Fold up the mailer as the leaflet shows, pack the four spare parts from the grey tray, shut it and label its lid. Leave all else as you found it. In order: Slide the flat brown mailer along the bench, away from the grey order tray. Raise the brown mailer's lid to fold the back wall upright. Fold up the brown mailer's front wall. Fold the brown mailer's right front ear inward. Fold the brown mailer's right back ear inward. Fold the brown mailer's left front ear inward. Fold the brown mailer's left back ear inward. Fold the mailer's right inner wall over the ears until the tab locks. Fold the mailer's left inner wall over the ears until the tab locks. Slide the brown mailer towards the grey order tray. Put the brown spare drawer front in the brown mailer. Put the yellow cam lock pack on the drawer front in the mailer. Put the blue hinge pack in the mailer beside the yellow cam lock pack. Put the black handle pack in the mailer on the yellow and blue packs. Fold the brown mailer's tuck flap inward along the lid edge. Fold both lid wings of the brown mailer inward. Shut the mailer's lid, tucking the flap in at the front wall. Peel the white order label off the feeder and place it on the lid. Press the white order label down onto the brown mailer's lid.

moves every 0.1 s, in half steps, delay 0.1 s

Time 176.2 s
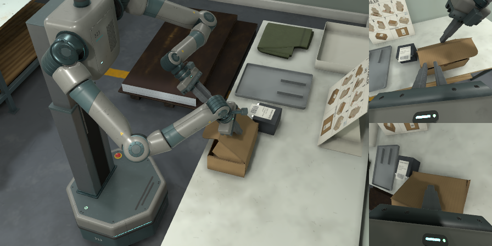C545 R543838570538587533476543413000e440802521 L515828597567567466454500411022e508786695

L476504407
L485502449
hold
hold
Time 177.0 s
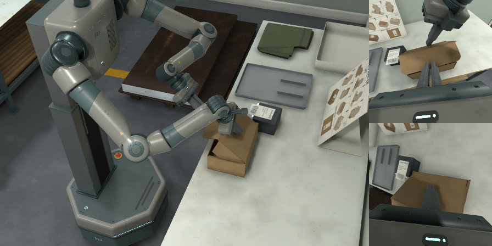C545 R543838570538587533476543413000e440802521 L511829585566567466454500411000e507789681

hold
R498500502 L504512501
R496502501 L515540497
L524560493
L531564490e491516512
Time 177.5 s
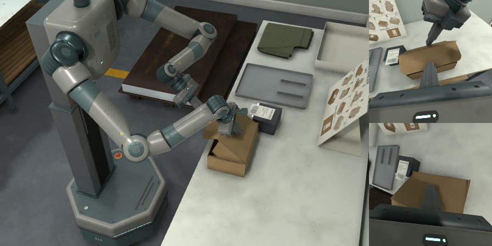C545 R543838570538587533476543413000e439803521 L513832584566567466454500411000e506791682

L533550489
L533536489
L531524490
R496502501 L531518490
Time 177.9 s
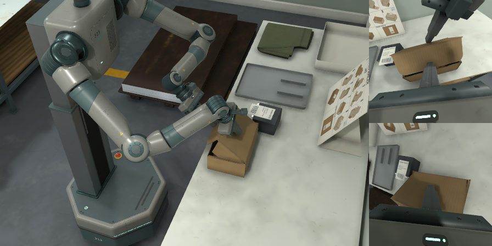C545 R542838570538587533476543413000e439803521 L519841582566567466454500411000e505792683

R493504503 L526516493
R489508504 L515516495
R487512505 L502522498
R482518506 L493526503
